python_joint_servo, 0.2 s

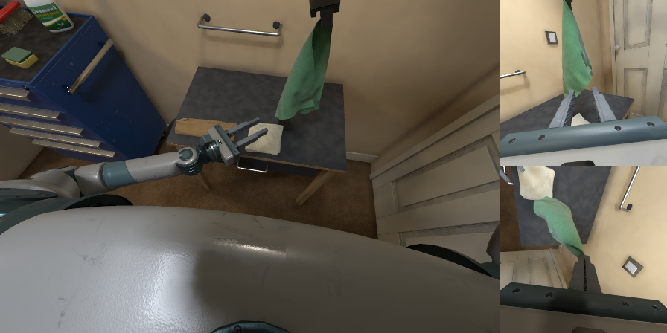R joints 116 19 -98 111 81 -100 -3, 622 -90 1225, 52 -30 -80, 85 10 51, 2. L joints 20 48 -65 127 133 20 -96, 498 36 955, 66 -75 -5, -75 -66 0, 39. Torso joints 769. Base. Camera 114 11 1471, 41 6 -91, 15 -99 0
right.servo_j([2.030, 0.333, -1.709, 1.935, 1.415, -1.750, -0.057])
right.gripper.move(0.002)
left.servo_j([0.341, 0.832, -1.135, 2.223, 2.324, 0.353, -1.682])
left.gripper.move(0.039)
torso.move(0.769)
base.move(0.000, 0.000, 0.000)

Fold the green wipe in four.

right.servo_j([2.023, 0.332, -1.694, 1.900, 1.449, -1.747, 0.060])
right.gripper.move(0.000)
left.servo_j([0.324, 0.826, -1.140, 2.242, 2.319, 0.406, -1.698])
